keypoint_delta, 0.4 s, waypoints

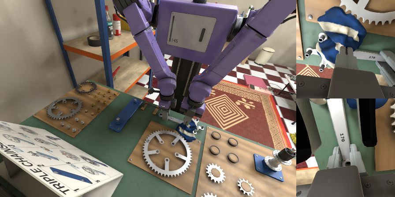R 138 536 487, 14 99 -6, -40 0 -92, 21. L 226 501 426, 0 100 0, -90 0 43, 3. Base. Camera 546, 5 65 75, 100 -8 0

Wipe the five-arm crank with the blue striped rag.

R500500500491500480508500518 L496502489495499502503499498 B500500500
